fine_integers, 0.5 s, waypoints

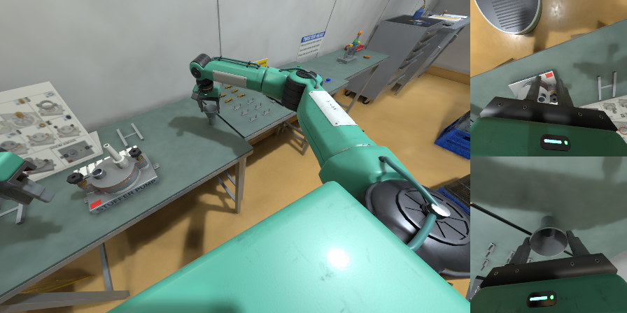R 769 -248 82, 12 -9 -99, 60 80 0, 73. L 462 275 206, 0 0 -100, 36 93 0, 32. Base. Camera 124 -36 526, 56 -31 -77, -48 -88 0
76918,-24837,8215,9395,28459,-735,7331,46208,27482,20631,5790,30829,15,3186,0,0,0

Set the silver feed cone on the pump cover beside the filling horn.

76911,-24844,8221,9414,28503,-732,6332,39086,33781,17382,5795,30894,30,3186,-10,1,2
